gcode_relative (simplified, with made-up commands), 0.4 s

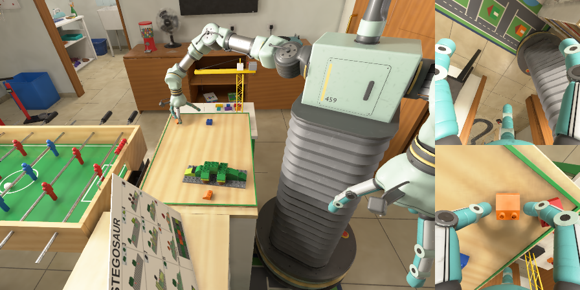R 65 -766 29, 0 0 -100, -84 -54 0, 104, tips 0 -34 146, 29 17 147, -98 57 126. L 529 137 340, 0 0 -100, 0 -100 0, 142, tips 0 82 147, 71 -41 147, -71 -41 147. Base. Camera 862 31 708, -64 -45 -62, -54 84 -5

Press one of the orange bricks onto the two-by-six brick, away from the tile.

T1 G91 G1 X0.0 Y0.0 Z0.0 A0.0 B0.0 C0.0 S92.2
T1 M100 (thumb) 0.0 9.2 0.0
T1 M100 (index) -7.5 -3.3 -0.1
